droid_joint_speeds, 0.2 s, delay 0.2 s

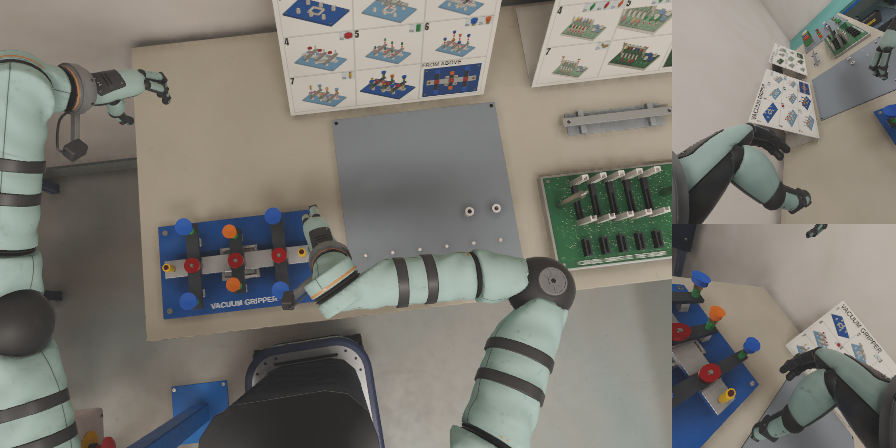R joints 68 53 -65 128 75 -105 114, 437 -107 147, 1 0 -100, 100 10 1, 66, tips 13 0 105, 20 79 106, 6 78 106. L joints 91 31 -43 35 118 -94 -12, 662 122 296, 0 0 -100, -49 87 0, 50, tips 13 -8 105, 20 -71 106, 5 -71 106. Torso joints 300. Base. Camera 308 -125 1042, 17 -2 -99, -15 -99 0

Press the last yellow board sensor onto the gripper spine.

[-0.08, 0.40, 0.33, -0.04, 0.29, 0.72, -1.31, 0.00, 0.000, 0.000, 0.000, 0.001, 0.006, -0.001, 0.000, 0.000, 0.000, 0.00, 0.00, 0.00, -0.01, 0.00, 0.00, 0.00, 0.38, 0.000, 0.000, 0.000, 0.000, 0.000, 0.000, 0.000, 0.000, 0.000, 0.000, 0.000, 0.000, 0.00]
